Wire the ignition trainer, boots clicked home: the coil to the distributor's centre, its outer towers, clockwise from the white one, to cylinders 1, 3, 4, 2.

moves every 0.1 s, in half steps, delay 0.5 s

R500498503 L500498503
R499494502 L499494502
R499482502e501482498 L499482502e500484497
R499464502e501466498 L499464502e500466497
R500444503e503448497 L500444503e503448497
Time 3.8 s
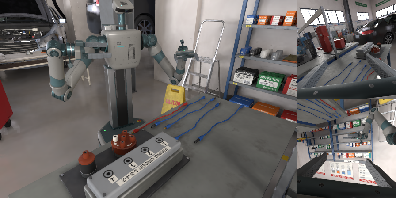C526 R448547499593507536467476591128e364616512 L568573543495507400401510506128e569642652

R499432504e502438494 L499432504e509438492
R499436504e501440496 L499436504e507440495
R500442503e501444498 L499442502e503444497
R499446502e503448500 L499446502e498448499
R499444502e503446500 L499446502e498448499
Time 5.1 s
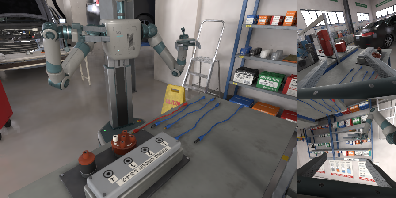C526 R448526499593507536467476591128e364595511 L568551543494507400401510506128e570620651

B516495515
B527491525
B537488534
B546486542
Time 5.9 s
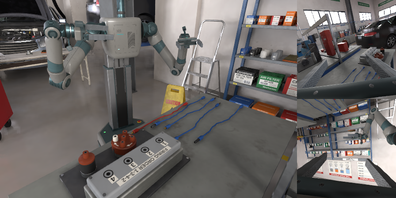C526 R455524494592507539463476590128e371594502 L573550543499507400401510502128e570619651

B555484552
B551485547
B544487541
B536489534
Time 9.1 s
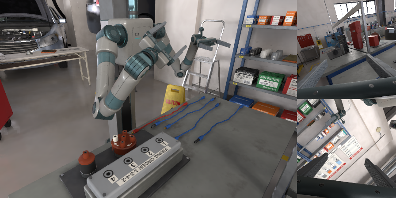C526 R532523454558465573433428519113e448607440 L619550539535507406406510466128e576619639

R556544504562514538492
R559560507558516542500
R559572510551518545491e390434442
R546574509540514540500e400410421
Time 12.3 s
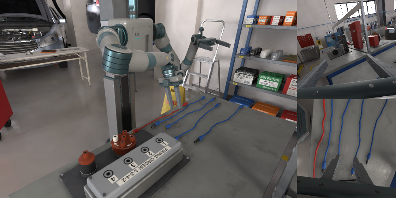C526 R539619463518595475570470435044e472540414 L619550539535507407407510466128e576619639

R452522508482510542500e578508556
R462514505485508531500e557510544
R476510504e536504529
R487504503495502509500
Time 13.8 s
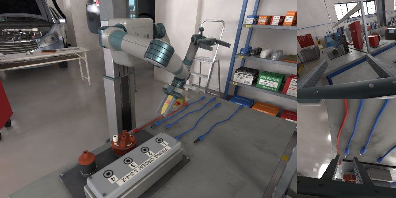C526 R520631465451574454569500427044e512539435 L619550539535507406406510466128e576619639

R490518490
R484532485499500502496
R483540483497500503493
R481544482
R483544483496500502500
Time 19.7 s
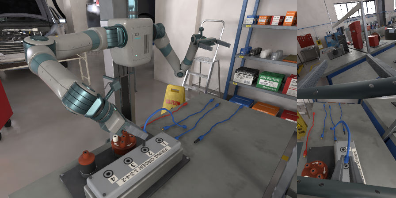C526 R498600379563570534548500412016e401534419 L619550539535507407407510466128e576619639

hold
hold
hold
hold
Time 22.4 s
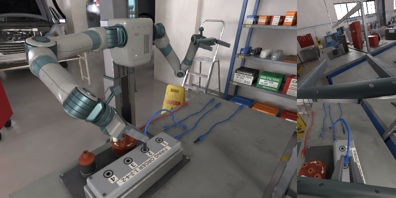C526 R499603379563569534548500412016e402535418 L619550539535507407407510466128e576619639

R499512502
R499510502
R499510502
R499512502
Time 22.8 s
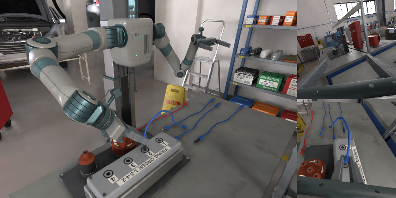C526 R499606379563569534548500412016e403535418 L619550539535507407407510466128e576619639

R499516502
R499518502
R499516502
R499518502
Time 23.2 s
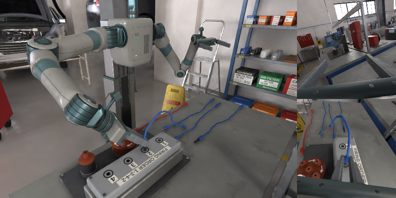C526 R499608379564569534548500412016e403536418 L619550539535507407407510466128e576619639

R499522502
R499524502499500502500
R500526503
R500522503
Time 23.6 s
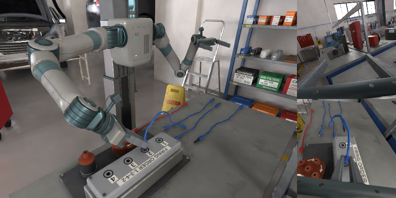C526 R499610379564569535548500412016e404537418 L619550539535507406406510466128e576619639

R500522503500500500500
R500522503
R500522503
R500526503
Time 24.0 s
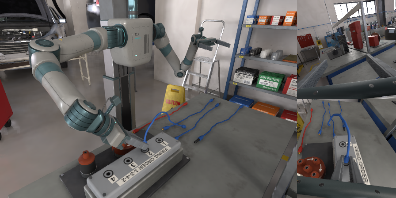C526 R499612378564568534548500412016e405538417 L619550539535507406406510466128e576619639

R500532503
R500500500500500500500
hold
hold
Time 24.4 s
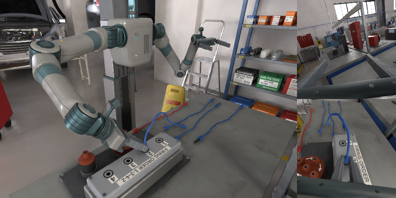C526 R499613378565567535547500412016e405538417 L618550539535507406406510466128e576619639

R500500500
hold
hold
hold
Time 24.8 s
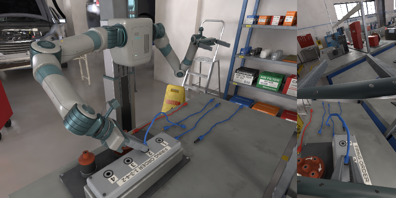C526 R499613378566567535547500412016e406539417 L619550539535507406406510466128e576619639

R499498502500500500500
hold
hold
hold
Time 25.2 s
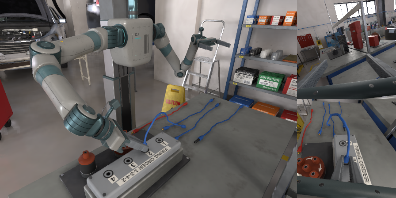C526 R499613378565567536548500412016e405539417 L619550539535507407407510466128e576619639

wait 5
R499498502500500500510
R499498502500500500509
hold
hold
R494490501496500505500
R481480492491500514500
R464464481485500524500
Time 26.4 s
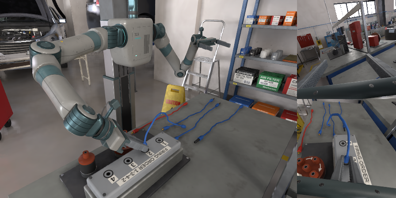C526 R499613378565567536548500412027e405539417 L619550539535507407407510466128e576619639

R449450474481500533500
R445436473485508534500
R453426482496520527500
R470414499509536520500
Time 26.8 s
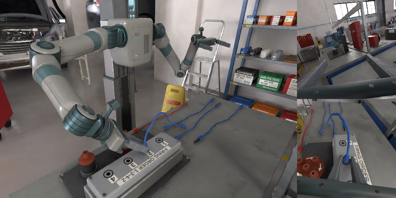C526 R499613378565567536548500412025e405539417 L619550539535507406406510466128e576619639

R489394520520550516500
R504378539525560513500
R514370553527564514500
R525378564530566514500
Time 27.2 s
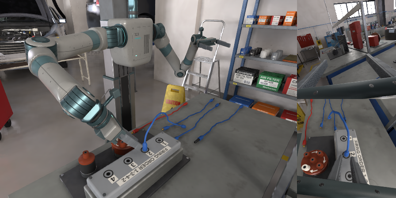C526 R491606374553580529547500412025e401534419 L619550539535507407407510466128e576619639

R541394577530566514500
R559424589530566514500
R573456601530566514500
R582488605530566514500e524484489
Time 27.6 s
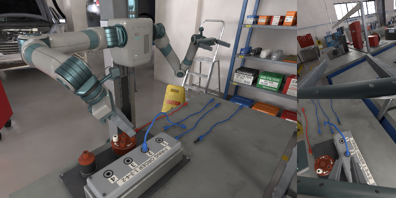C526 R488590375551583522522512403025e394531422 L619550539535507406407510466128e576619639

R587512605530566514500e534480484
R589530603531566512503
R588544600531566512500
R588552598531566512503
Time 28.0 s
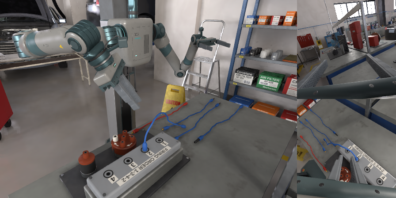C526 R494572387551585515482528406025e390529424 L619550539535507407407510466128e576619639

R585556598530566514500
R584560597530566514504
R580562598530566514500e603482468
R575568598528566513503e611484472
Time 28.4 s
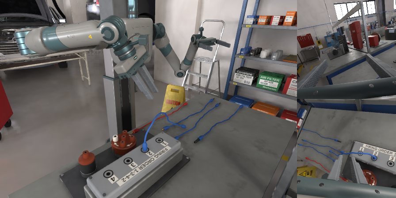C526 R509572404549587510446539426028e395526422 L619550539535507407407510466128e576619639

R571570597528566513500e615486475
R562580595528566513503
R553590590530568514500
R546600579530566514503
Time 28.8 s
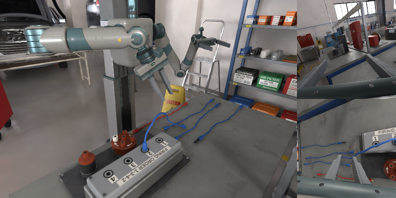C526 R524582420545589507419543460035e409524416 L619550539535507407407510466128e576619639

R539610563528566513500
R535610546527562511500
R527602530522554511500e568554499
R520588516519544508500e554544503
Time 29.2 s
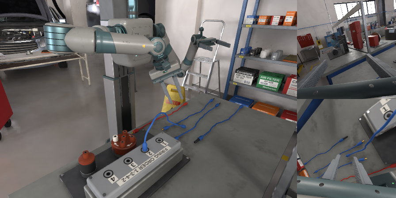C526 R537594436539592506408539501041e428521412 L619550539535507407407510466128e576619639

R515570507513532506500e539536503
R507550504509522505500
R504526501
hold
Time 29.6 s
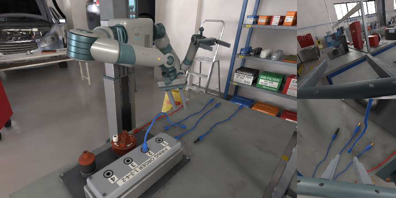C526 R544613448534594507414528542044e446528410 L619550539535507407407510466128e576619639

hold
hold
hold
hold
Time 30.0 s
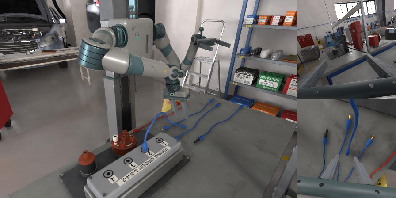C526 R548626450531595509424519562044e453535410 L619550539535507407407510466128e576619639

R496500499
hold
hold
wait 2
R502508504501500498497
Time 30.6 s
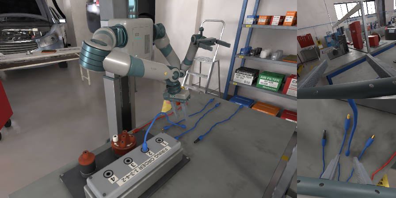C526 R548628449531595509425518564044e454536410 L619550539535507406407510466128e576619639

R505518504
R508532506501500498495
R511542509501498498493
R511546509
R511544506
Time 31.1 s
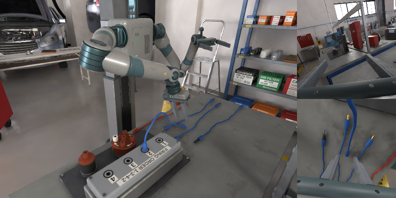C526 R548628449531595509425518564044e453536410 L619550539535507406406510466128e576619639

R507536504
R506528502
hold
R500508500501500498497
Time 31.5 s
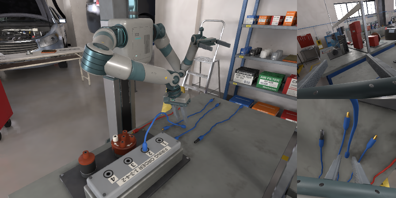C526 R549634450532594510425518563034e455539410 L619550539535507407406510466128e576619639

R499500502
R499498502500500500469
Re507496501
R499498502
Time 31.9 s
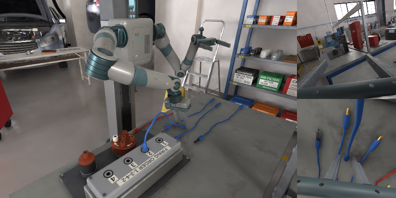C526 R551640451532594510425518563034e457544411 L619550539535507406406510466128e576619639

hold
hold
hold
R500476500496496499500
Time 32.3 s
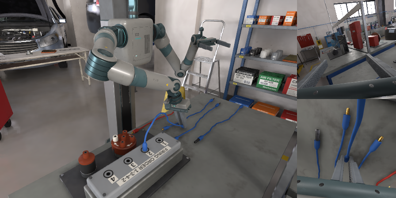C526 R551641451532594511425518563013e457544411 L619550539535507406406510466128e576619639

R497454497493490499500
R485438483486480499500e488454496
R469434465480472499500
R448428437470460502500
R432420416463450501500
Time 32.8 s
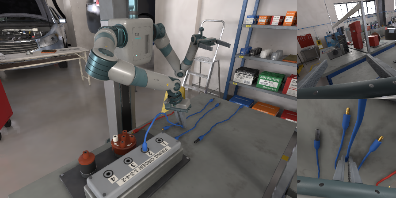C526 R551641451532594511425518563011e458544411 L619550539535507406406510466128e576619639

R419418403458442501500e403442499
R413418398458440501500e387446503
R407422399455440502500e379458510
R403426400455440502500e370472518
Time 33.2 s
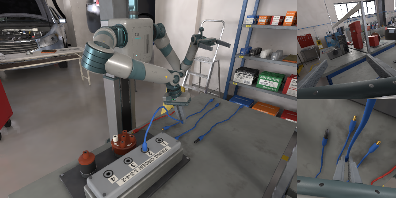C526 R548631447532595506418524551011e455538410 L619550539535507406406510466128e576619639

R398434404455440502500e358488526
R394440406455440502500e354504536
R390448410455440502500
R383456415455440502500
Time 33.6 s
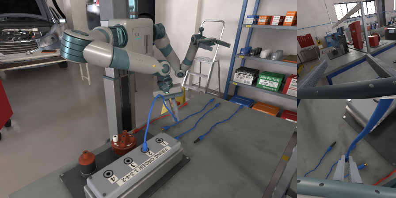C526 R535617431532595493407532515011e439528410 L619550539535507406406510466128e576619639

R375472422456440500500
R369486427456442500500
R366508440456442500500
R368526449456444500500e360566615
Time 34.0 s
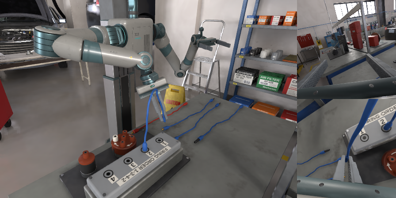C526 R518606414536591481409530473011e414525414 L619550539535507406406510466128e576619639

R388538463460450501500e390558604
R413542473469462500500
R447536485480476502500
R471530494
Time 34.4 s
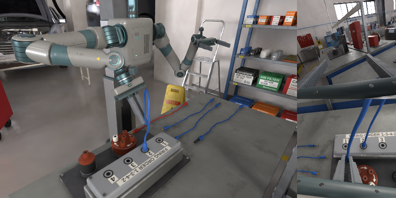C526 R496602400545585472425519437011e386533427 L619550539535507406406510466128e576619639

R488518498
hold
hold
hold
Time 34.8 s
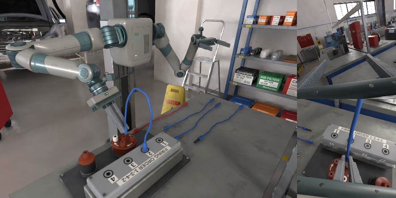C526 R478608394553579468446503416011e365543445 L618550539535507406407510466128e576619639

hold
hold
hold
hold
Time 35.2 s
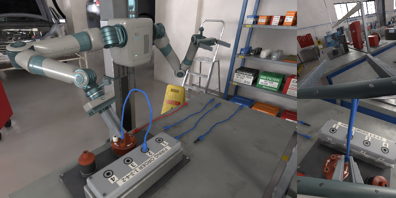C526 R476612393553578468448500414015e363544448 L619550539535507406406510466128e576619639

R502496504
hold
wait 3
R496498502
R495502503501500498500
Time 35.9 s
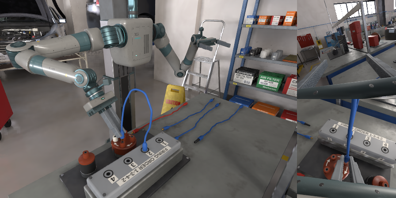C526 R476612393553578468448500415016e363544448 L619550539535507406407510466128e576619639

R495506503
R496510505
R497510503
R499510502
R500510503
R500512503
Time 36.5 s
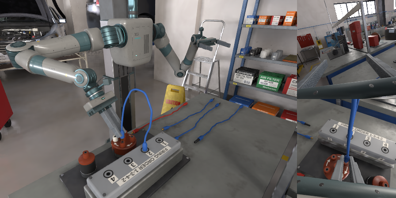C526 R476612393553578468448500415017e363544448 L619550539535507407407510466128e576619639

R499516504
R496518505
R496518505
R496518505
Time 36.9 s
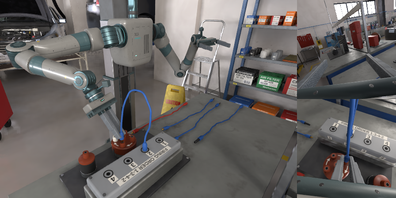C526 R475614393554578468448501415017e363544448 L619550539535507407407510466128e576619639

R496520505
R496524505
R496528505
R496528505503500503500
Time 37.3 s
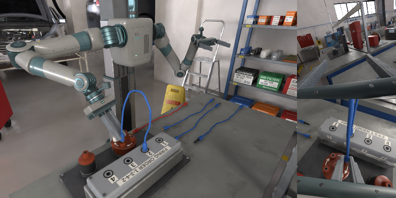C526 R476616393554578468448501414017e363544448 L619550539535507407407510466128e576619639

R496528505
R500500500500500500500
hold
hold
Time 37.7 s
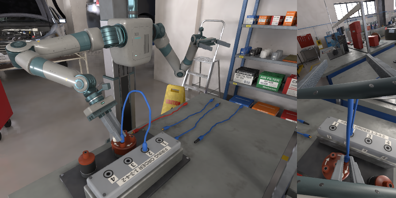C526 R476617393555577467448500415017e363543447 L619550539535507406406510466128e576619639

R500500500
hold
R500500500500500500510
R500500500500500500509
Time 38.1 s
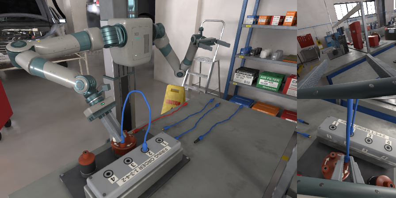C526 R476617393555576466448500415017e363543447 L619550539535507406406510466128e576619639

hold
R489486507503500505500
R477470515509500515500
R463450524514500527500
